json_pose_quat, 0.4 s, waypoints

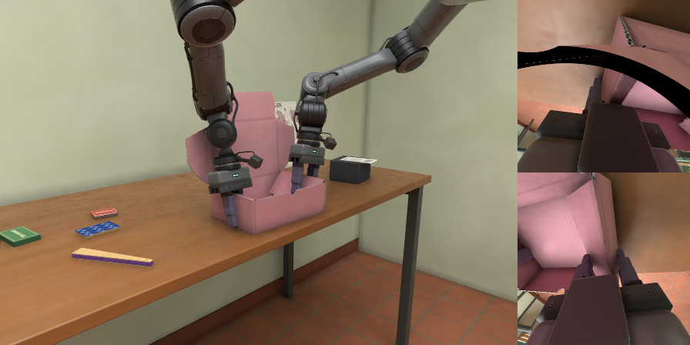R 405 -72 53, -4 20 -98, -6 -98 -20, 47. L 424 156 18, -24 2 -97, -4 -100 -1, 14. Base. Camera -228 715 326, 70 -68 -22, -70 -72 0
{"right": {"position": [0.405, -0.072, 0.053], "rotation": [0.099, -0.994, 0.026, 0.024], "gripper": 0.047}, "left": {"position": [0.424, 0.156, 0.018], "rotation": [0.007, -0.992, 0.018, 0.121], "gripper": 0.014}, "base": [0.000, 0.000, 0.000]}

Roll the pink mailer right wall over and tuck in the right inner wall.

{"right": {"position": [0.404, -0.076, 0.033], "rotation": [0.023, -0.993, 0.022, 0.112], "gripper": 0.029}, "left": {"position": [0.420, 0.155, 0.008], "rotation": [0.008, -0.990, 0.013, 0.138], "gripper": 0.009}}
